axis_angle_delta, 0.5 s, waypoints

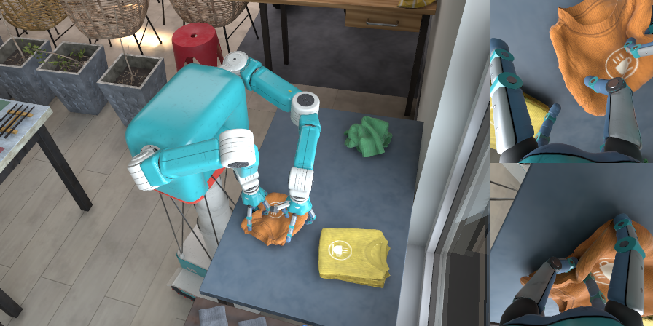R 274 -62 14, 11 1 -99, 99 9 11, 2, tips 0 5 119, 79 0 120, 0 20 120, -78 0 120. L 435 -74 81, -9 -1 -100, -99 -11 9, 54, tips 0 34 123, 97 0 108, 0 -33 123, -96 0 109. Base. Camera 841 -870 1369, -40 54 -74, 87 48 -12

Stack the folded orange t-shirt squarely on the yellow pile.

right position: -0.1 -0.1 -0.2; rotation: -0.49 0.85 0.18 0.4; gripper: 0.0; thumb: 0.0 2.2 -2.2; index: -0.3 0.0 0.2; middle: 0.0 -3.7 -2.7; ring: 0.3 0.0 0.1
left position: -1.4 -0.6 -2.9; rotation: -0.06 -0.02 -1.00 0.4; gripper: 6.2; thumb: 0.0 0.4 0.0; index: 0.0 0.0 0.0; middle: 0.0 -0.4 0.0; ring: 0.0 0.0 0.0
base: 0.0 0.0 0.0
